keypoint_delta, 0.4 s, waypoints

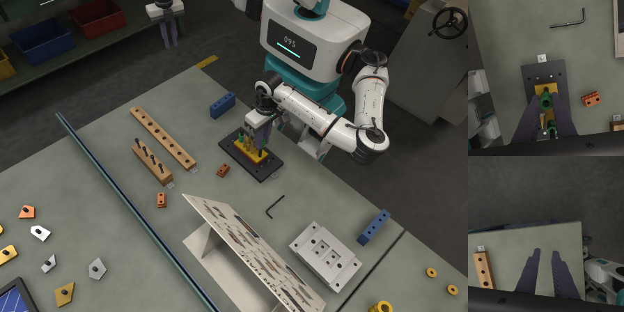R -246 790 1105, 0 100 -1, 89 1 46, 22. L 100 859 663, 0 100 0, -74 0 -67, 23. Base. Camera 983, 1 82 58, 100 -1 0

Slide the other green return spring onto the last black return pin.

R500500500500500500500500500 L500511500517499516483500485 B500500500
